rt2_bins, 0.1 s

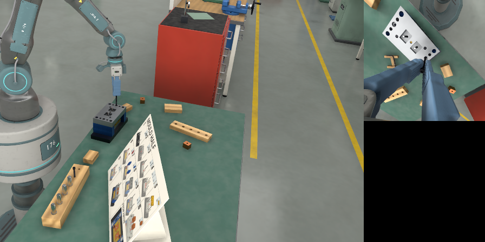R 372 220 155, 8 -8 -99, -46 88 -11, 5. Base. Camera 906 -1093 924, -14 83 -53, 97 23 11

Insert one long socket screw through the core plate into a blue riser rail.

0 128 128 126 128 128 128 255 128 128 128
